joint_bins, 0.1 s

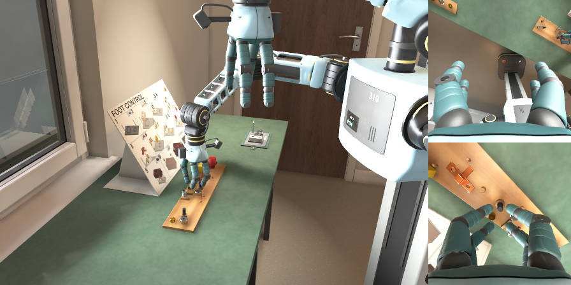R joints 97 45 -118 91 -85 67 115, 509 -238 41, 0 -1 -100, -33 94 -1, 20, tips 19 -18 131, 19 18 131, -19 18 131, -19 -18 131. L joints 149 25 -127 70 -41 105 -56, 468 188 453, 0 0 -100, 0 -100 0, 112, tips 19 66 131, 19 -66 131, -19 -66 131, -19 66 131. Torso joints 575. Base. Camera 629 797 617, -16 -91 -39, -99 16 2

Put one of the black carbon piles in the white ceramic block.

128 128 128 128 128 128 128 27 128 128 128 128 128 128 128 128 128 128 128 128 128 128 128 128 128 128 128 255 128 128 128 128 128 128 128 128 128 128 128 128 128 128 128 128
